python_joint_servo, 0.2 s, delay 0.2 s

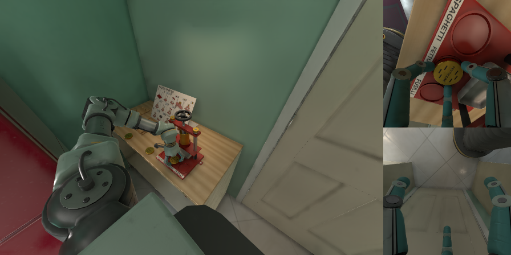R joints 81 59 -67 123 -135 134 126, 399 -288 283, 0 0 -100, 37 93 0, 142, tips 0 -82 147, 71 41 147, -71 41 147. L joints 83 78 -121 107 -124 61 83, 360 469 35, 6 1 -100, 44 90 4, 57, tips 0 38 146, 31 -17 146, -32 -17 146. Torso joints 400. Base. Head 44 39. Camera 87 60 685, 56 53 -64, 69 -72 0
right.servo_j([1.421, 1.028, -1.170, 2.150, -2.350, 2.333, 2.206])
right.gripper.move(0.142)
right.move_thumb(0.000, -0.082, 0.147)
right.move_index(0.071, 0.041, 0.147)
right.move_middle(-0.071, 0.041, 0.147)
left.servo_j([1.452, 1.357, -2.105, 1.870, -2.165, 1.070, 1.456])
left.gripper.move(0.057)
left.move_thumb(0.000, 0.038, 0.146)
left.move_index(0.031, -0.017, 0.146)
left.move_middle(-0.032, -0.017, 0.146)
torso.move(0.400)
base.move(0.000, 0.000, 0.000)
head.move(0.761, 0.687)

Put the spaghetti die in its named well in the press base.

left.servo_j([1.451, 1.355, -2.105, 1.869, -2.166, 1.068, 1.458])
left.gripper.move(0.077)
left.move_thumb(0.000, 0.046, 0.146)
left.move_index(0.040, -0.024, 0.146)
left.move_middle(-0.041, -0.023, 0.146)
